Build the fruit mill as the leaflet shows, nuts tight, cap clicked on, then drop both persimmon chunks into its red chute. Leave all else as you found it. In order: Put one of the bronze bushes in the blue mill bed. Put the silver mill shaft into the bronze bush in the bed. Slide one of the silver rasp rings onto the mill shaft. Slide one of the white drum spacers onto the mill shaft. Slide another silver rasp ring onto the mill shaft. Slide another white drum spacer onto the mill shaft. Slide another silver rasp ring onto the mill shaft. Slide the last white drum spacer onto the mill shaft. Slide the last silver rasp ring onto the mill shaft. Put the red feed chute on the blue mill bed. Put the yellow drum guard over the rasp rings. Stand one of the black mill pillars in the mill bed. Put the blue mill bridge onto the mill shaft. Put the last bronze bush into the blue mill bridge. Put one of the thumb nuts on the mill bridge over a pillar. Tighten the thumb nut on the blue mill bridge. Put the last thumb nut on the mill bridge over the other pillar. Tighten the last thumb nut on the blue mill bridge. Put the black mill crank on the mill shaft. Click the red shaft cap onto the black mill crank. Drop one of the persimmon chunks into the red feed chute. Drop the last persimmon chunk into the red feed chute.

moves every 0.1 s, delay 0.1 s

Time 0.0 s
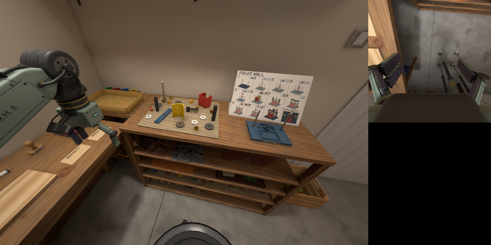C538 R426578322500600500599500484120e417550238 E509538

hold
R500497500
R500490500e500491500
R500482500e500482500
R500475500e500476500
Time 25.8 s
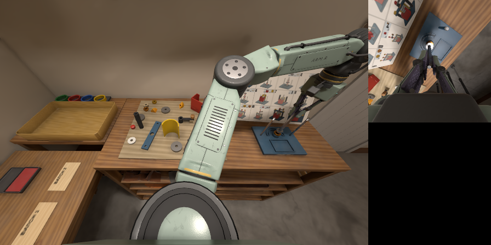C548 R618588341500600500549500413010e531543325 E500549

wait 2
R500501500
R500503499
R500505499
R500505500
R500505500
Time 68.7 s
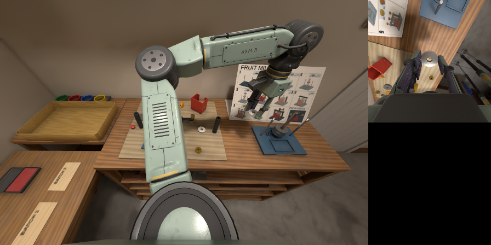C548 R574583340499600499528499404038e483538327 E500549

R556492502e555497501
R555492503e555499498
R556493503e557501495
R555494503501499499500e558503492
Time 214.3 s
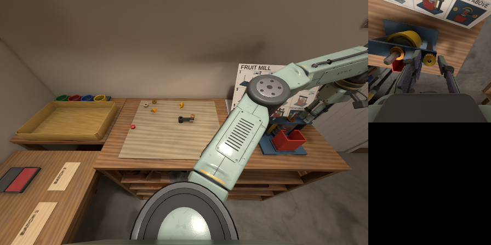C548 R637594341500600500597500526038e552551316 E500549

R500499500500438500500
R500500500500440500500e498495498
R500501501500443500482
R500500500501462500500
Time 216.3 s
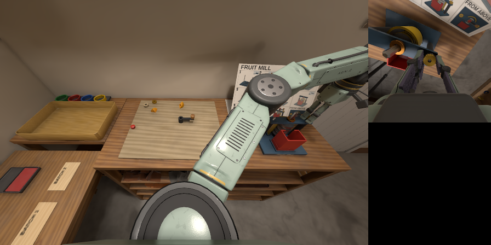C548 R636594341500600500597500524027e552550316 E500549

R500500500500561499500e500501502
R500500500500561500500
R500500500500561500500
R501500500499560500500
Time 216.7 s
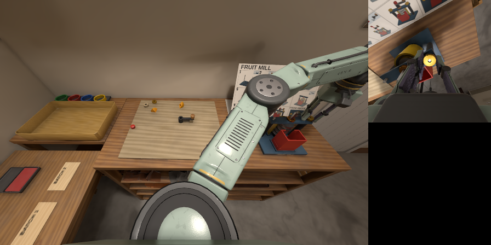C548 R636594341500600500581500441027e552551316 E500549

R500500500499560500500e500501500
R500500500500561499500
R500500500500561499500
R500500500500561500500e500503501
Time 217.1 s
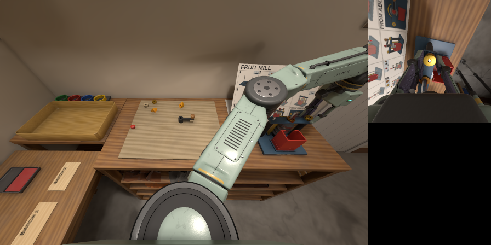C548 R636594341500600500507500400027e551552317 E500549

R500500500500561500500
R500500500499561500500e501499499
R500500499500562500500
R500500499500562500500
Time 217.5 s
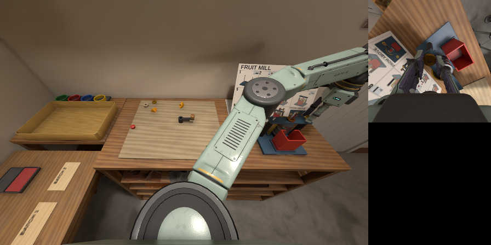C548 R636594341500600500428500431027e551553317 E500549

R500500499500561500500
R500500500500560500500e501501500
R500500500500562500500
R500500500500560500500
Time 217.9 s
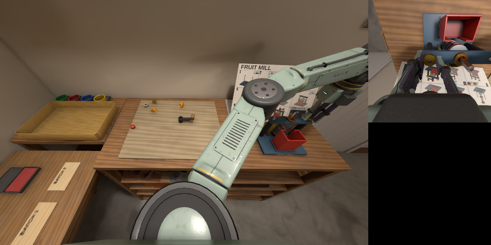C548 R636594341500600500401500512027e552554317 E500549

R500500500500561500500e501500500
R500500500500556500511
R499500500500538500500
R499500500500518500500
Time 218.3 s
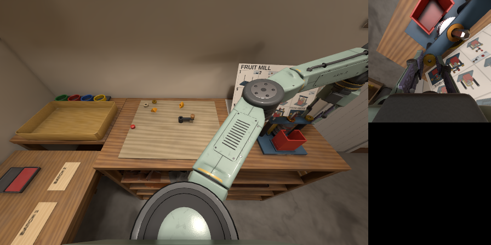C548 R636594341500600500441500581031e552554317 E500549

hold
hold
R501500500500500501500
hold
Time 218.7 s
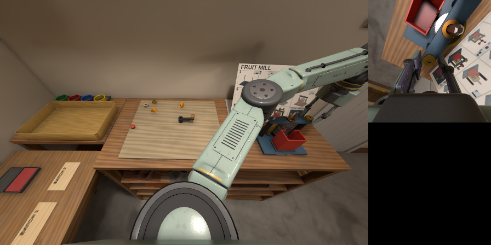C548 R636594341500600500448500586038e551555318 E500549

R500500500500500500500
hold
hold
R500500500500484500500
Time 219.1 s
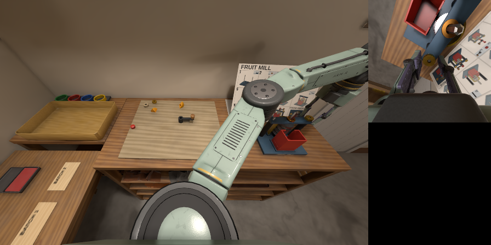C548 R636594341500600500448500586038e552555317 E500549

R500500500500468500500e499497500
R500500500500454500500
R500499499500446500500
R500500499500440500500e500498500
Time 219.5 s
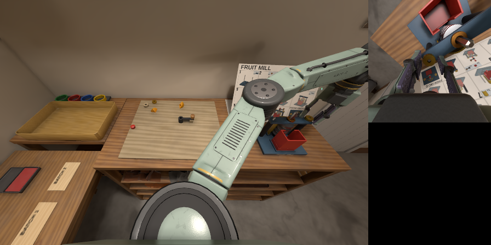C548 R636594341500600500414500551038e552554317 E500549

R500500500500440500500
R500500500500439500500
R500501500500440500500e500499500
R500500500500440500500
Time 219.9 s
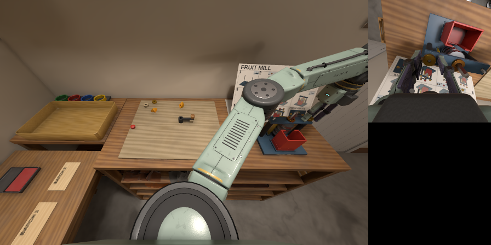C548 R636594341500600500405500468038e552554317 E500549

R500499500500440500500e500495499
R500500499500440500500
R500500500500439500500
R500500500500439500500e501498499
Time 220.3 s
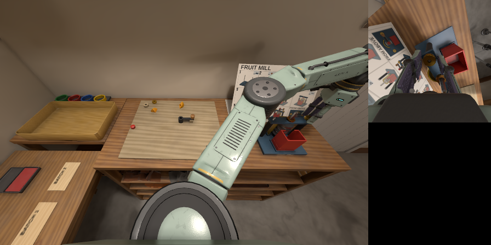C548 R636594341500600500462500407038e551553317 E500549

R500500500500440500500
R501500500500440500500e501496498
R500500500500440500500
R500500500500441500500
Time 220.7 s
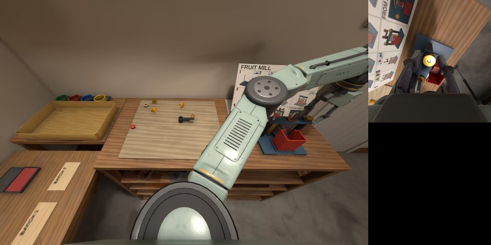C548 R636594341500600500546500411038e551552317 E500549

R500500500500440500500e500497499
R500500501500441500500
R500499500500440500500
R500500500500440500500e499497499
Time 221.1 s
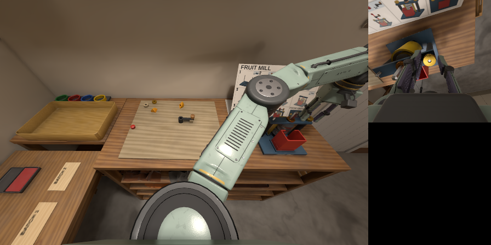C548 R636594341500600500597500477038e552551316 E500549

R500501500500441500500
R500500500500441500500
R500500501500444500482e499496498
R500500501500461500500
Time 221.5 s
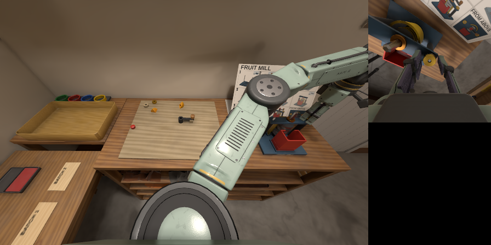C548 R636594341500600500581500558038e552551316 E500549

R500499500500482500500
R500500499500494500500
hold
hold
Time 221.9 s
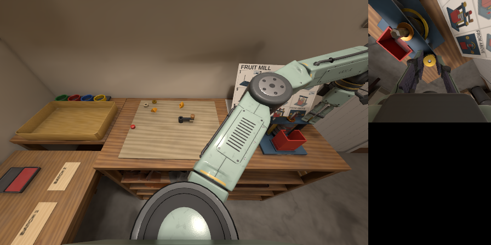C548 R636594341500600500563500577028e551549316 E500549

hold
R500500500500500500490
hold
hold
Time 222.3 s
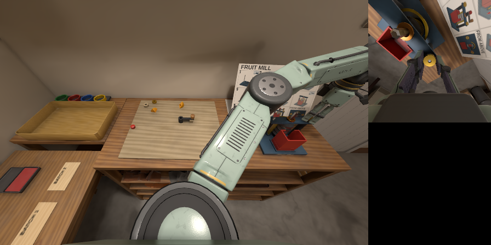C548 R636594341500600500563500577027e551549316 E500549

R501500500500524499500
R501500500500547499500
R501500500500557500500e500503500
R501500500500558500500
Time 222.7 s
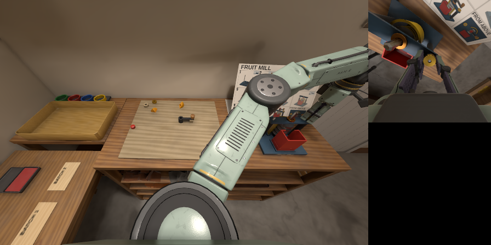C548 R636594341500600500589500545027e552550316 E500549

R500500500500559500500
R500500500500558500500e499501501
R500500499500558500500
R500500499500558500500
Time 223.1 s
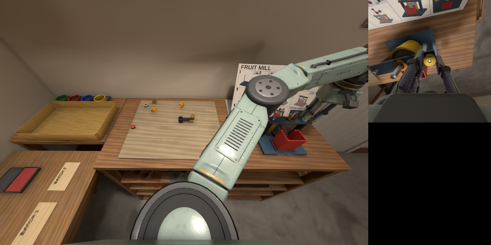C548 R636594341500600500593500463027e551551316 E500549

R500500499499558500500e500502500
R500500499499559500500
R500500499499558500500
R500500499499558500500e500502500
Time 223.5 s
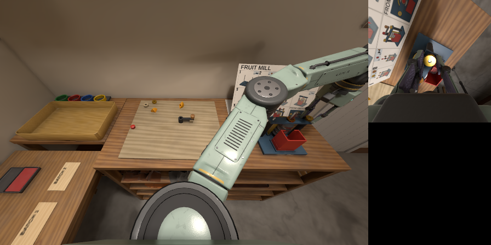C548 R636594341500600500535500406027e552552317 E500549

R500500499499559500500
R499500499499558500500
R499500500499559500500e499502501
R499500500499557500500
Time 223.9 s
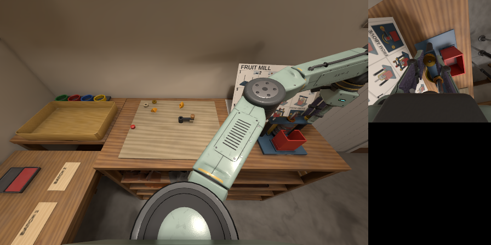C548 R636594341500600500453500412027e551553317 E500549

R499500500499558500500
R499500500500558500500e500500501
R499500500500550500500
R499500500500542500500
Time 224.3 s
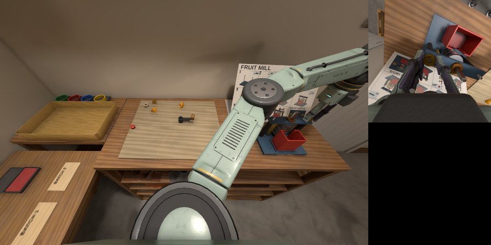C548 R636594341500600500403500474027e551554317 E500549

R500500500500536501500
R500500500500532501500
R500500500500529500500e500499500
R499500501500527500500
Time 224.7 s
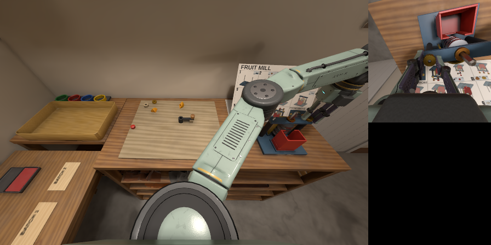C548 R636594341500600500403500524027e552555317 E500549

R499500501500523500500
R500500500500520500500
R500500500500513500500
hold
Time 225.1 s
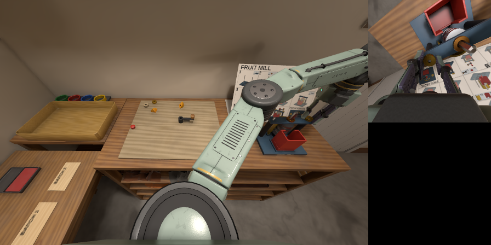C548 R636594341500600500414500552027e552555318 E500549

hold
R499500500500501500513
hold
hold
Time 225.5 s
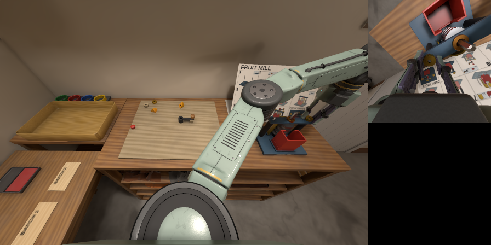C548 R636594341500600500415500553031e551555318 E500549

R501500500
hold
hold
hold
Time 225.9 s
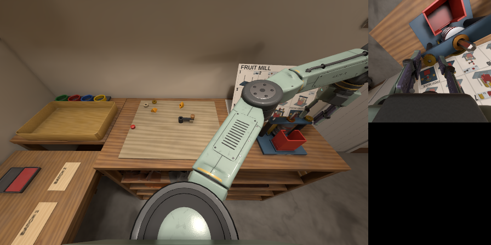C548 R636594341500600500416500554040e552555318 E500549

R499490500
R497479501
R489467504e497480496
R480463507
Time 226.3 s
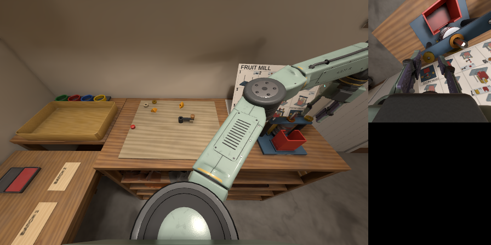C548 R635589341500600500416500554040e552553317 E500549

R466467513500495500500
R456478516500489500500
R450491519500483501500
R448499519499480501500e448496522
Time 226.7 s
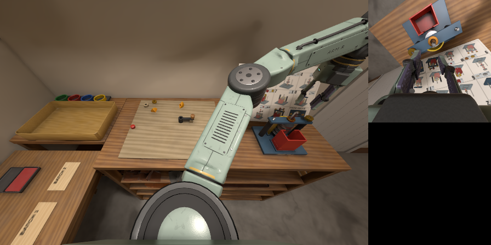C548 R621577347501600501411500545040e541546321 E500549

R447506519499478500500
R447510519499478500500
R448512519499478501500
R448512519499478501500e451504509
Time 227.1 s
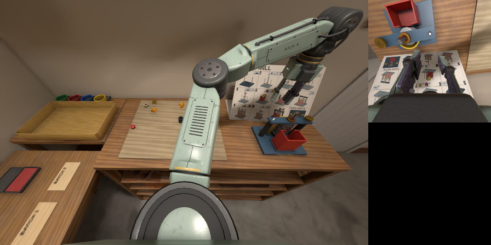C548 R599579355501600501401501515040e519546330 E500549

R448513518499478500500e451503506
R447513519500478500503e451504503
R449512519500479501500e456506501
R450512519499479501500e457505498
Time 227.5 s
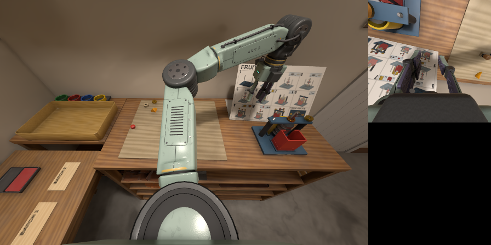C548 R577584363500600501401501484042e498548333 E500549

R449512519499479500500e458505496
R449513518500479500500e459506494
R448512518500478501500e461506492
R448512519500478501500e464506491
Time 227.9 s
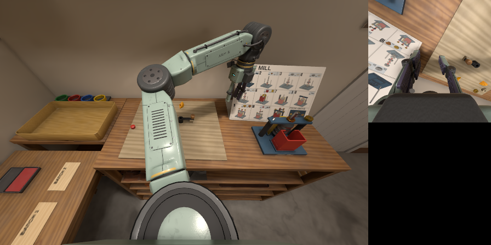C548 R556590371500600500411501455043e479551331 E500549

R448512520500478500500e464506489
R448513519500479500500e467506489
R448512518499479500500e470504488
R448512519499478500500
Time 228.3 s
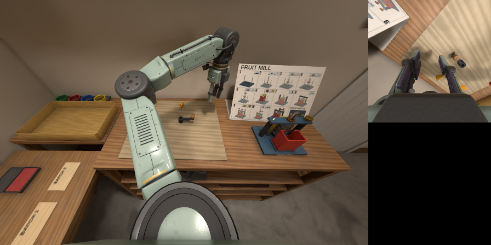C548 R534595379500600500429500429043e464553327 E500549

R449511519500479500500
R449513519500479501500
R447513519500478501500e479504488
R448512519500478501500e481503488
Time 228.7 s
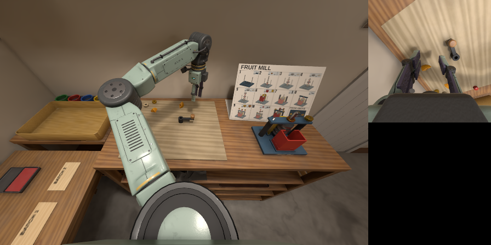C548 R513600387500600499454500411043e453556322 E500549

R448511519501479501500e483503489
R448512519500479500503e485506490
R449512518500479500500e488506492
R449512518500479501500e491507494
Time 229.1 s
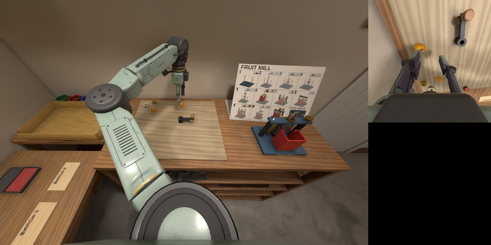C548 R491605395501600499484500401046e446558318 E500549

R449513519501478501500e494505497
R450513519501478500500
R449513519500479500500
R450513519500481501500
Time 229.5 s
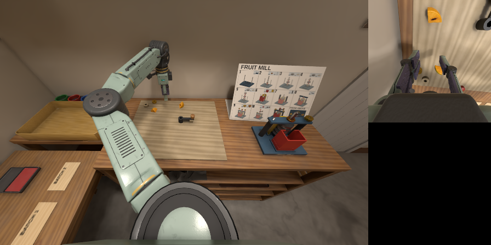C548 R470610402501600500516499401046e444561317 E500549

R454515517501488501500
R462515514e505506505
R476516509
R492515504
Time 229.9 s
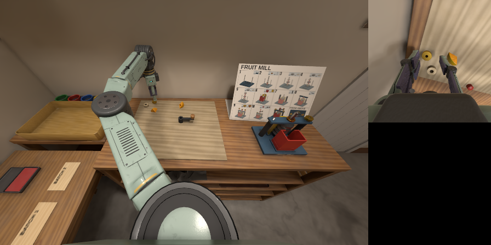C548 R451616409501600500530499405046e446565319 E500549

R501510501
R501503501500500501500
hold
hold
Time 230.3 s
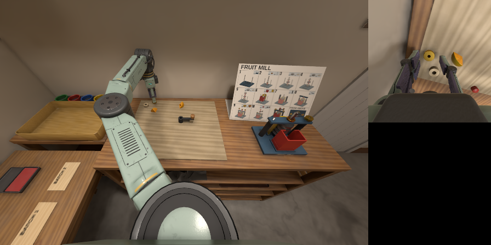C548 R451620409500600500530500405046e446567319 E500549

hold
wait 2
R500507500
R500514500
R500516501
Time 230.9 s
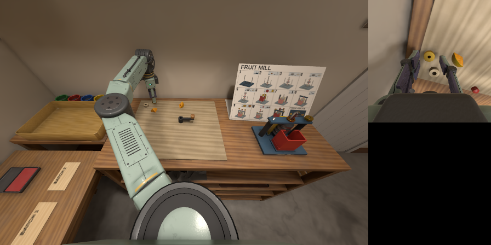C548 R451621410500600500530500405046e446567320 E500549

R500512501500500500474
R500507500
R500503500
hold
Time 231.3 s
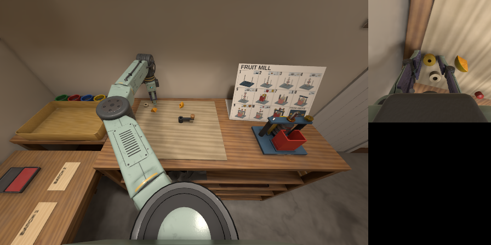C548 R450626410500600500530500405037e446570320 E500549

hold
hold
hold
hold
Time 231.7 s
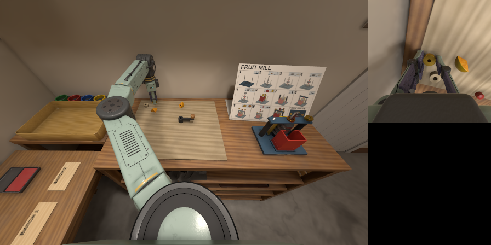C548 R451626410500600500530500405028e446570320 E500549

R505493498500500500490
R512485495
R525480489500497500500e492487491
R536480483500494499500e490485490
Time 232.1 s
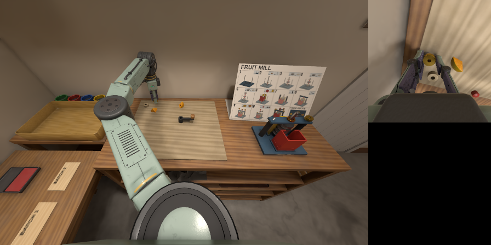C548 R454622408499600500530500405027e445569319 E500549

R544482479500488499500
R546485478499483499500
R547487479499481500500
R547487479499480500500e501490498
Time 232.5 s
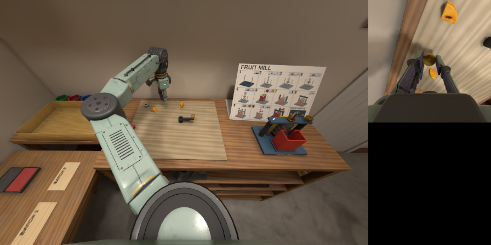C548 R472615400500600501548501412027e441564315 E500549

R547487479500480499500e503490501
R547488478500480499500e505489502
R548489478499480499500e508490504
R548488479499480499500e511489506
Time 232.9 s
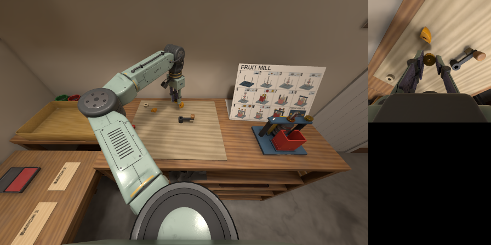C548 R491610391499600501570501429027e442560315 E500549

R548488479499480499500e513488507
R548488479500480500500
R547489479500480500500
R548489478500480500500
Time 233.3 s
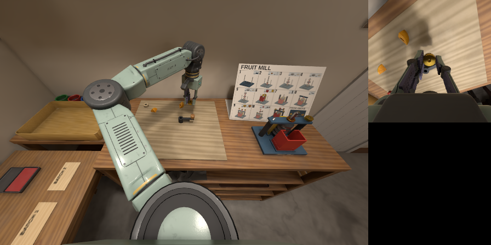C548 R511605382500600501588501452027e447555318 E500549

R547489479499481499500e520487509
R547488479500481499500e523485509
R546488479500480500500e525485509
R548488478500480500500e527486509
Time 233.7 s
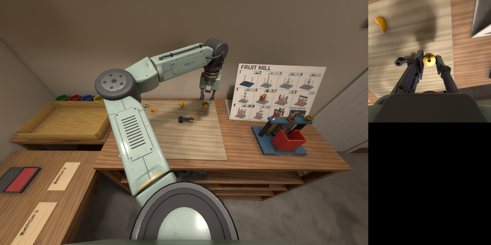C548 R531600373500600500598500478027e456549321 E500549

R546489480500480500500e529486509
R547489479500480499500e530486508
R548488478500480499500e532494510
R548488478500480499500e534501512
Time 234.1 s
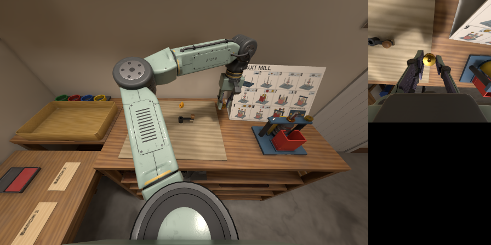C548 R551596364500600500600500507027e468543325 E500549

R547489479500481500500e535499510
R546489480500481500500e537491506
R547488478500480500500e539495506
R547489479500480499500e540501506
